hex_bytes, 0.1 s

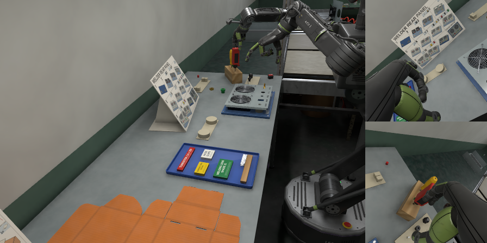R 305 428 1724, -1 100 2, -15 -2 99, 63, tips 15 8 124, 24 86 125, 6 86 125, -10 40 66, -22 39 59. L 338 361 1188, 1 100 0, 94 -1 -35, 61, tips 14 -6 125, 19 -31 88, 4 -132 119, -9 -33 68, -19 -34 62. Base. Camera 690, -3 47 88, 100 7 0

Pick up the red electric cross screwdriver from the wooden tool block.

7BF9187FB8008008005988008008008008008008008008008008008008008008008008008008008008005D9800800800800800800800800800800800800800800800800800800
